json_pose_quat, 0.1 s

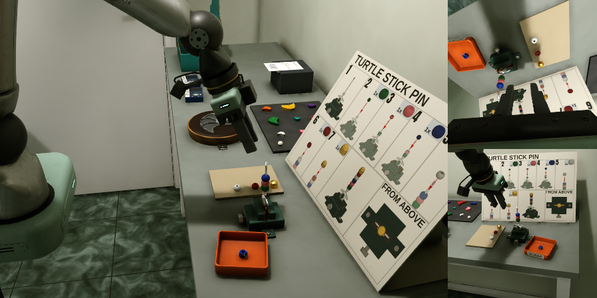R 540 -128 1031, 39 -11 -91, 28 96 0, 28. Camera 375 -838 1436, 14 85 -50, 99 -16 0
{"arm": {"position": [0.540, -0.128, 1.031], "rotation": [0.204, 0.137, 0.969, -0.030], "gripper": 0.028}}

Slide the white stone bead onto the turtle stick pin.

{"arm": {"position": [0.530, -0.100, 0.989], "rotation": [0.201, 0.112, 0.973, -0.023]}}
